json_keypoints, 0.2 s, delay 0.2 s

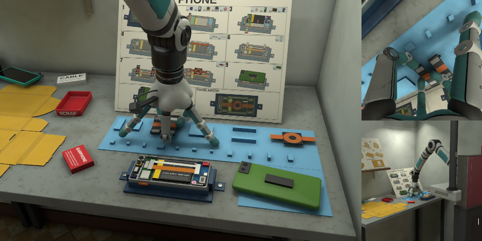R 649 29 7, 2 6 -100, 96 28 3, 36, tips 0 -25 129, 108 -35 133, 16 20 131, -17 21 131, -109 -35 133. Base. Camera 81 -281 485, 74 37 -57, 42 -91 -4
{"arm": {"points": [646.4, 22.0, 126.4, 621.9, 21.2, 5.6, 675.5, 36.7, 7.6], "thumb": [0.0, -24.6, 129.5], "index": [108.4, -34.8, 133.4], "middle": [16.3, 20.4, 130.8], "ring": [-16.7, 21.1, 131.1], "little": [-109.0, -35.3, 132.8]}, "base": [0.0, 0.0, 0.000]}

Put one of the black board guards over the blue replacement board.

{"arm": {"points": [647.8, 23.0, 126.0, 624.5, 22.5, 5.3, 675.5, 37.4, 7.1], "thumb": [0.0, -22.9, 132.3], "index": [112.7, -36.2, 129.2], "middle": [13.3, 18.4, 132.8], "ring": [-16.7, 23.1, 133.1], "little": [-113.2, -36.2, 128.8]}, "base": [-0.1, 0.0, 0.000]}
